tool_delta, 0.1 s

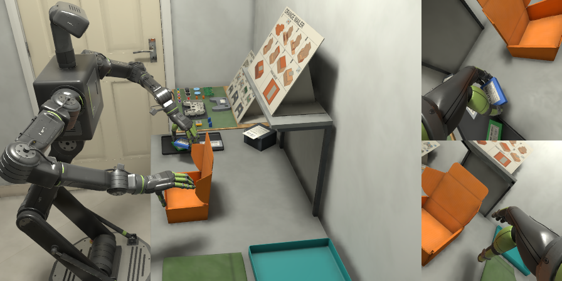R -126 886 1124, 48 85 21, 78 -52 34, 96, tips 15 -10 124, 21 104 125, 4 104 125, -13 105 122, -28 103 103. L -137 978 1609, -1 100 0, -87 -1 49, 72, tips 15 -7 125, 21 -95 127, 4 -92 125, -13 -92 122, -28 -104 102. Base. Camera 1850, -1 52 86, 100 1 0

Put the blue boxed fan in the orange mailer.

R500500500500500500500t500501500i500500500m500500500r500500500l500500500 L545499495500500518485t499488500i500501500m501509499r500502500l500500500 B500500500
